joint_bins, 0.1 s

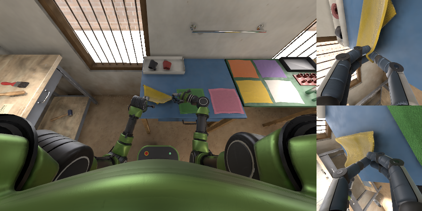R joints 11 -6 104 77 -70 103, 527 -122 844, 36 55 -76, -42 -63 -65, 0, tips 0 -5 143, 12 3 144, -12 9 146. L joints -19 -7 116 -2 -97 9, 521 92 836, 78 -13 -61, -60 11 -79, 0, tips 0 7 146, 12 -6 148, -12 -6 148. Torso joints 589. Base. Head 0 63. Camera 95 0 1575, 45 0 -89, 0 -100 0

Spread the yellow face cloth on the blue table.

128 131 130 128 127 132 0 128 128 128 128 128 128 128 128 128 129 130 130 128 127 127 1 128 128 128 128 128 128 128 128 128 128 128 128 128 128 128
